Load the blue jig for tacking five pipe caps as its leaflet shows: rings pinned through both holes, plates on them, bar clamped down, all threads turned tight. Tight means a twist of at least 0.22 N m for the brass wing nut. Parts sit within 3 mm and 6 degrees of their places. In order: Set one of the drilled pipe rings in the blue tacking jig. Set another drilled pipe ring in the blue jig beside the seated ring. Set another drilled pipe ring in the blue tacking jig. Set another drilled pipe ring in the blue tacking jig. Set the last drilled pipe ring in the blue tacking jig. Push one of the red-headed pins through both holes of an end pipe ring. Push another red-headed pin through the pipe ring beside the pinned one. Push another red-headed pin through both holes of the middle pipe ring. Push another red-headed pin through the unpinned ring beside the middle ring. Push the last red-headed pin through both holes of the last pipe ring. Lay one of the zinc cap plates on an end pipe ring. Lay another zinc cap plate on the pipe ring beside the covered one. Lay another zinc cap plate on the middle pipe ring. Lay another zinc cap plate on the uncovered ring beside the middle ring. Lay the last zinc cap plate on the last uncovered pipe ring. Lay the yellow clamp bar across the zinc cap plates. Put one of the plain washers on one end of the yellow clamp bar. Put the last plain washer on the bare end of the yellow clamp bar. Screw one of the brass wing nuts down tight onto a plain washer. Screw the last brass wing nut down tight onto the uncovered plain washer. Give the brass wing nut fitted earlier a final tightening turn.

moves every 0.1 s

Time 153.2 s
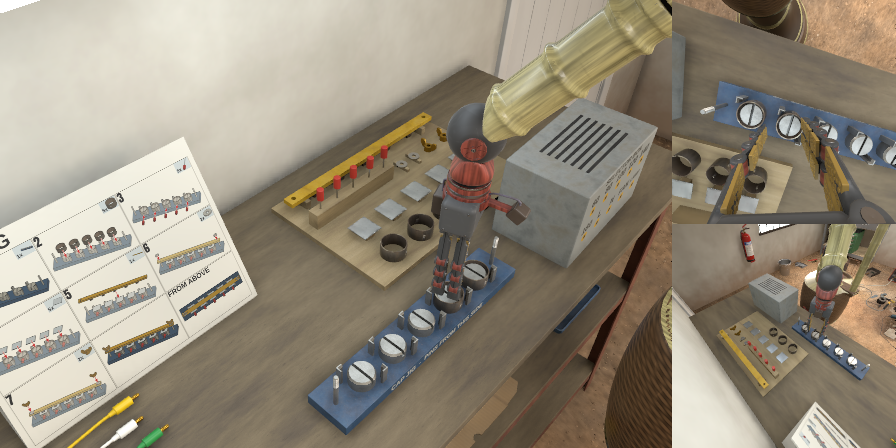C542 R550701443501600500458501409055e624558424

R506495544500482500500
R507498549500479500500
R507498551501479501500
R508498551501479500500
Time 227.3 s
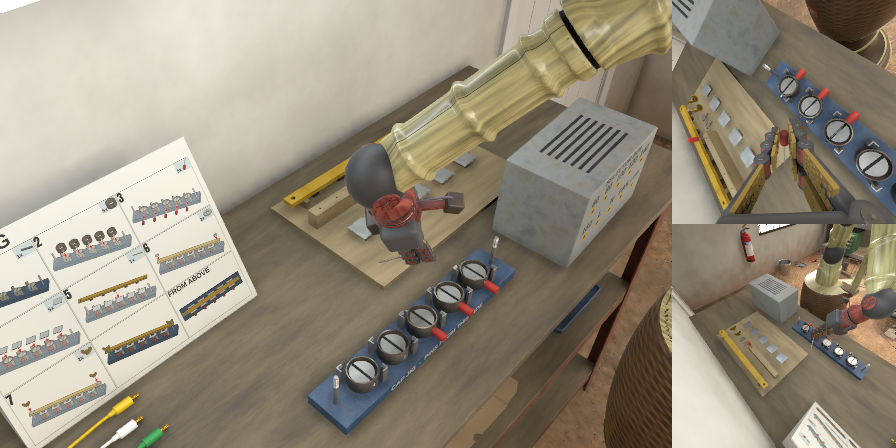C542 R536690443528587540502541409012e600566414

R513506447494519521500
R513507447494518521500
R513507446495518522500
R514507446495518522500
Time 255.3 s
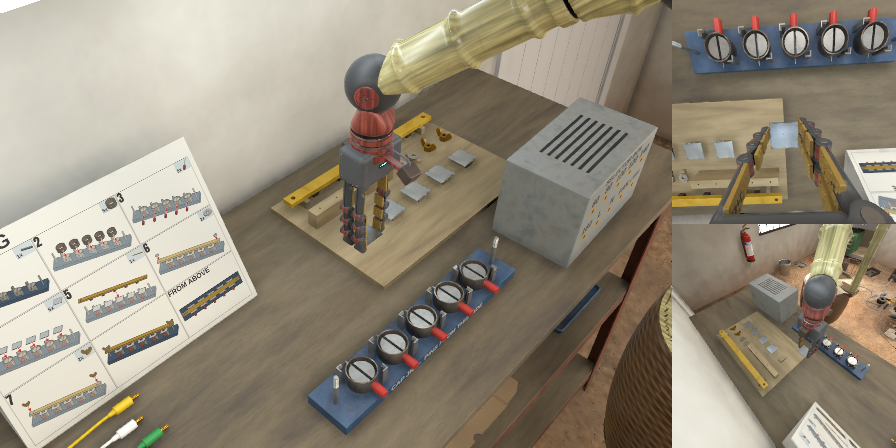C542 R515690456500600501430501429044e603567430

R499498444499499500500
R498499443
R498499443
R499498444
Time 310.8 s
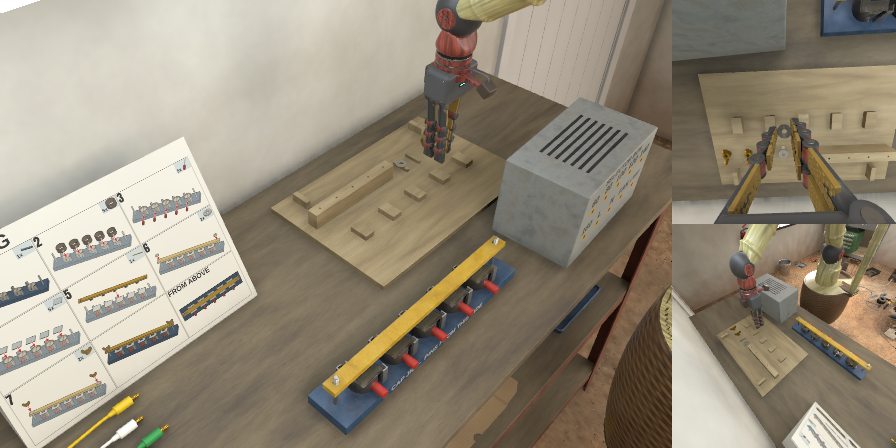C542 R554691516499600501430501428021e619567456

R518499449
R519499449
R518499449
R518499449
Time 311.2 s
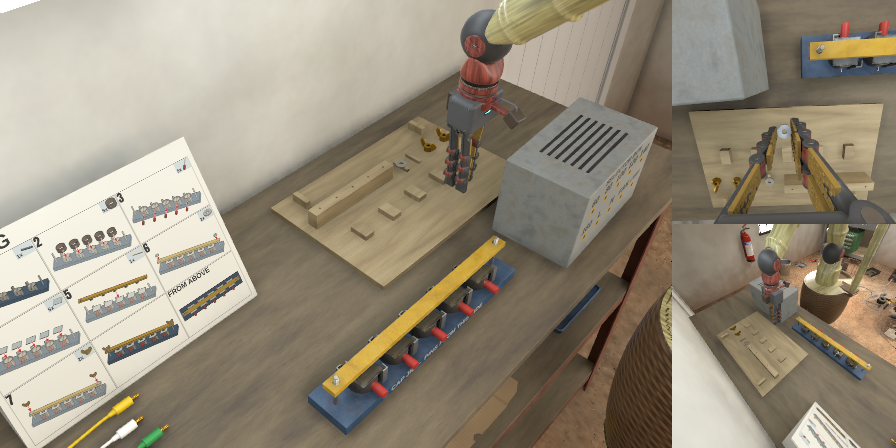C542 R561692494499600501430501428021e627560443

R518499449
R518499449
R518499451
R517499455
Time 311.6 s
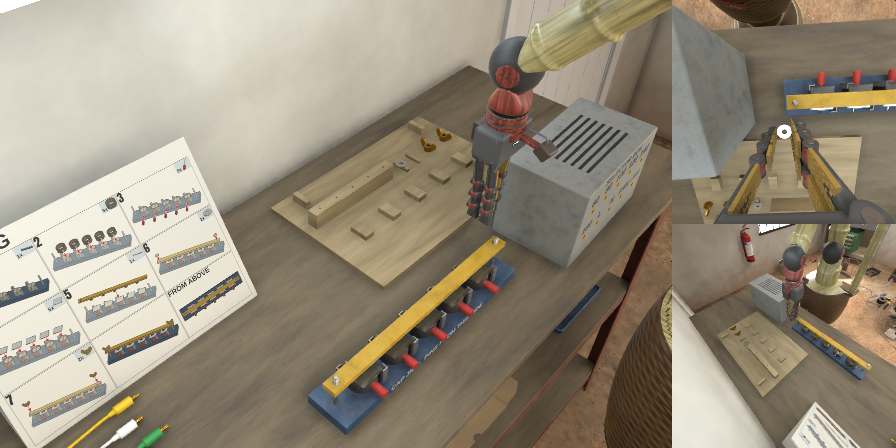C542 R568692475499600502430501428021e636554431

R513499465
R508499477
R504499489
hold
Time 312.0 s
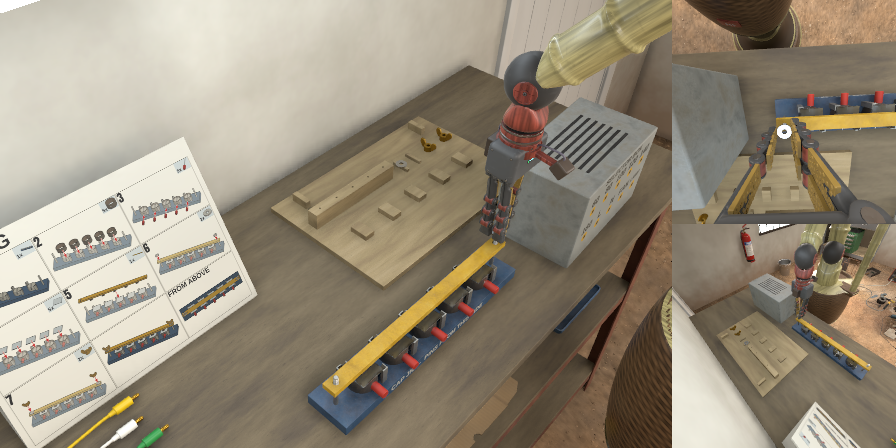C542 R572692464500600501430500428021e640553426

hold
hold
hold
R502500499
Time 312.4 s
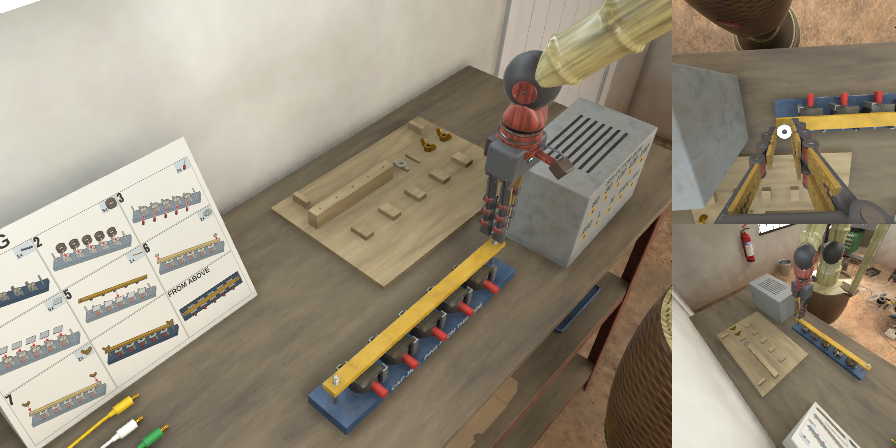C542 R572692464500600500430500428021e640553426

R502503499
R502504499499500500500
R502504499
R502504500
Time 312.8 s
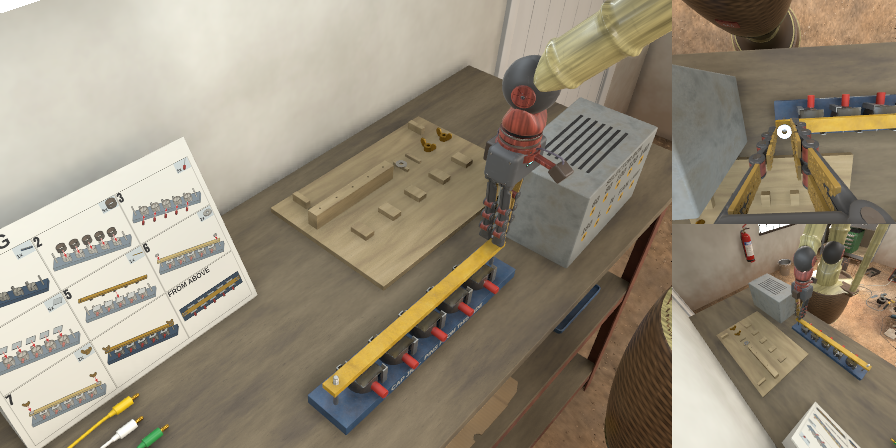C542 R572695463500600500430500428021e639553427

R502504500
R501504500
R501504499
R501504499
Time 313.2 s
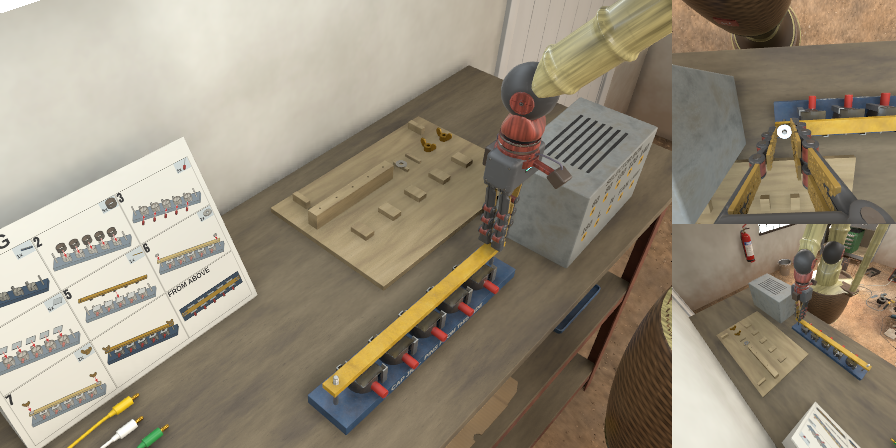C542 R572697463500600500430500428021e638554427

R501503500
hold
hold
hold
R502498499500500500510
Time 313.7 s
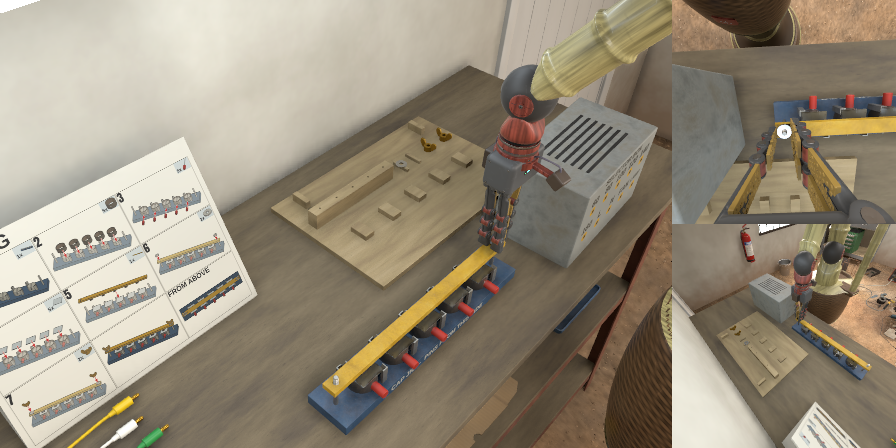C542 R572698464500600500430500428021e637554428

R502499500500500500509
R501499500
hold
hold
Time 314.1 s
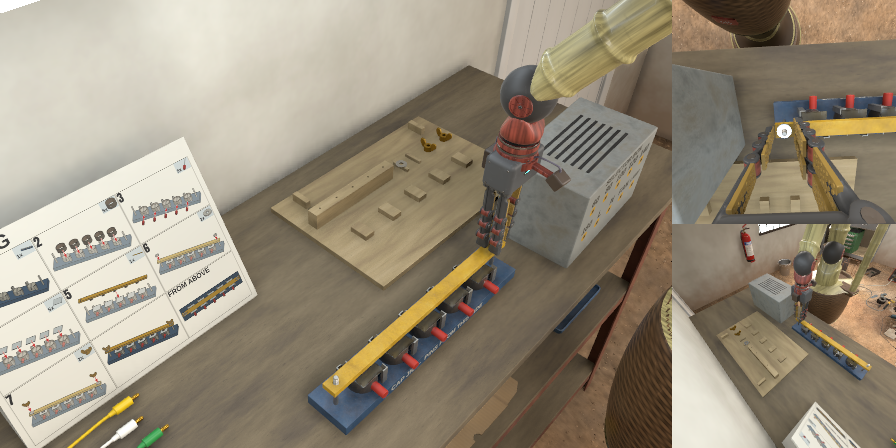C542 R572698464500600500430500428031e637554428

hold
hold
hold
R502490500
R501482501500500500510
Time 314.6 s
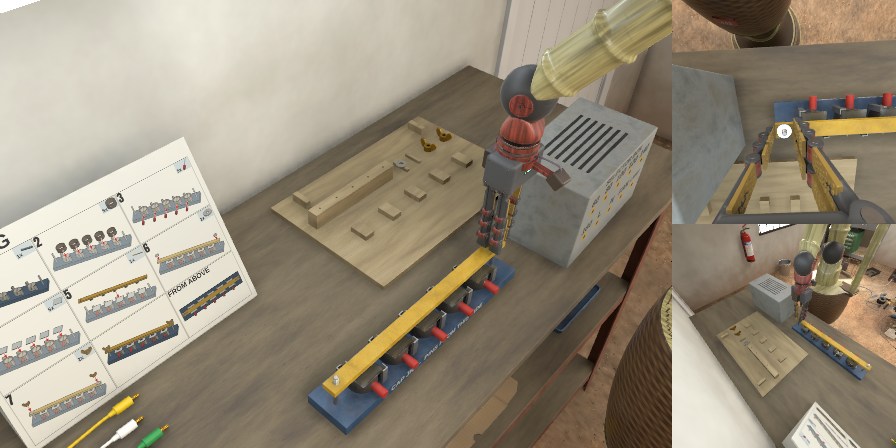C542 R572697464500600500430500428030e638554427

R497480509
R493485519
R486491533
R481495543
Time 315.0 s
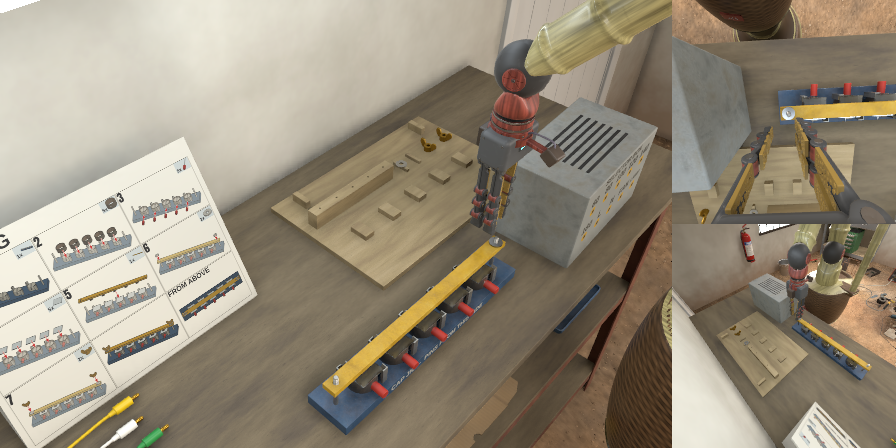C542 R568691471500600499430500428039e637554430

R479498548
R479499548
R479498548
R479497548
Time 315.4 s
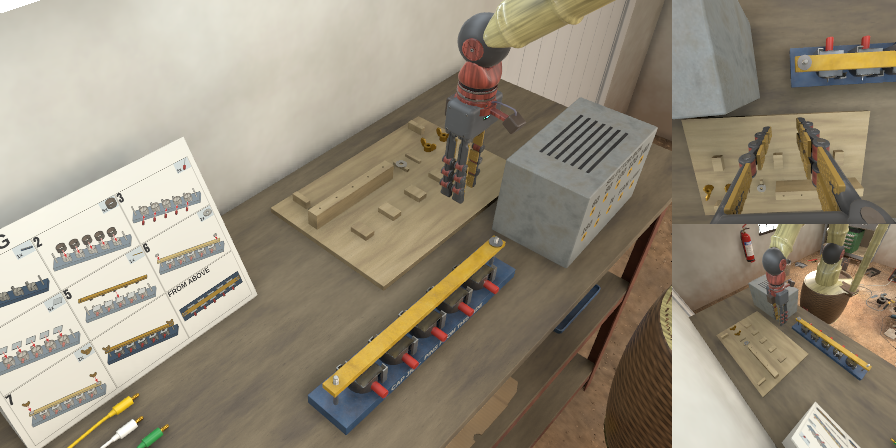C542 R558691492501600499430499428040e626560442

R480498548
R479498548
R479499548
R479498548502500501500
